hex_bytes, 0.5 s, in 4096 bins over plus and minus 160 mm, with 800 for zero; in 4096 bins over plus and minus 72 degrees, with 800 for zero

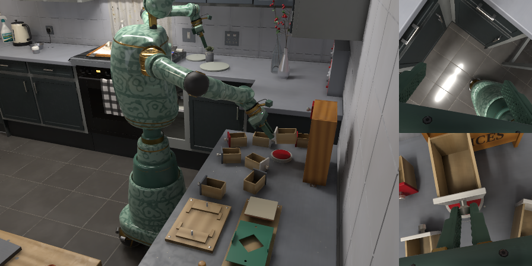R 300 697 1321, 58 79 -22, -35 0 -94, 14. L 23 480 2138, 34 94 1, 6 -1 -100, 110. Base. Camera 807, -1 46 89, 100 2 0

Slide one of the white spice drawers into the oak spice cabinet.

85D75285580680F7FEFFF8037FF803800800800000800800800
